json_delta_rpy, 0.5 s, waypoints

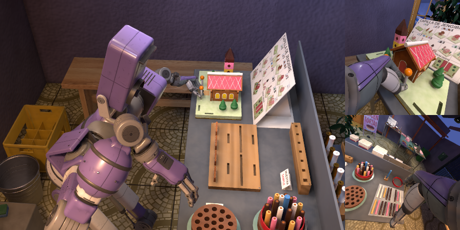R 417 -269 1284, 0 0 -100, 100 0 0, 96, tips 15 -12 123, 21 106 124, 4 106 125, -13 107 122. L 166 636 853, 71 -15 -69, -22 -97 -1, 0, tips 15 -36 124, 16 -56 126, 6 -45 63, -10 -42 57. Base. Camera 715 -905 2171, -31 68 -66, 92 39 -3

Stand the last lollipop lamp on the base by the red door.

{"right": {"position": {"x": -0.3, "y": 0.2, "z": 0.2}}, "left": {"position": {"x": 0.0, "y": -0.2, "z": -10.8}, "thumb": {"thumb_x": 1.1, "thumb_y": -10.0, "thumb_z": -2.9}, "index": {"index_x": 2.1, "index_y": 9.4, "index_z": -4.3}, "middle": {"middle_x": -0.1, "middle_y": 1.2, "middle_z": 1.1}, "ring": {"ring_x": 0.0, "ring_y": 0.9, "ring_z": 0.6}}, "base": {"forward": 0.0, "left": 0.2, "turn_left": 0.0}}
